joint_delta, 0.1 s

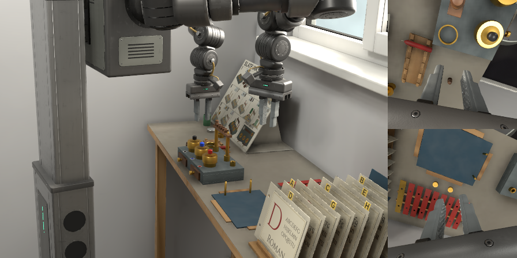R joints 98 36 -113 130 -72 -7 -20, 400 -239 253, 0 0 -100, -37 93 0, 22. L joints 83 28 -115 109 -65 -15 -106, 441 202 141, 0 0 -100, -100 9 0, 28. Torso joints 895. Base. Camera -501 -1456 701, 46 84 -30, 88 -47 3

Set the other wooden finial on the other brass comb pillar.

R500500500501500500501500 L465563477472548475424501 B500500500
